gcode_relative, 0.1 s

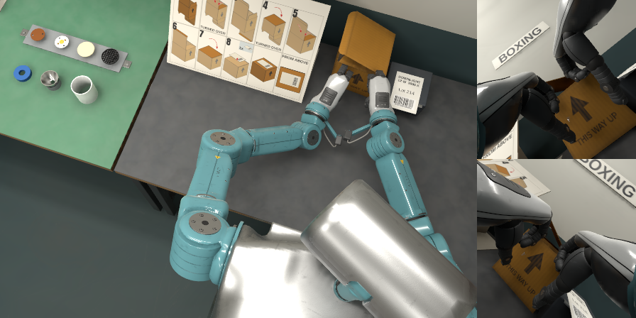R 650 -5 927, 66 17 -73, 71 18 68, 36, tips 15 -17 121, 19 31 88, 6 37 90. L 655 63 925, 86 -18 -48, -47 10 -87, 25, tips 11 7 124, 19 -31 93, 6 -34 97. Base. Camera -48 136 2102, 30 10 -95, 32 -95 0

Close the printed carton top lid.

T1 G91 G1 X0.0 Y0.0 Z0.0 A0.0 B0.0 C0.0 S34.4
T1 M100 (middle) -0.8 -3.9 -0.9
T2 G91 G1 X0.0 Y0.0 Z0.0 A0.0 B0.0 C0.0 S24.4
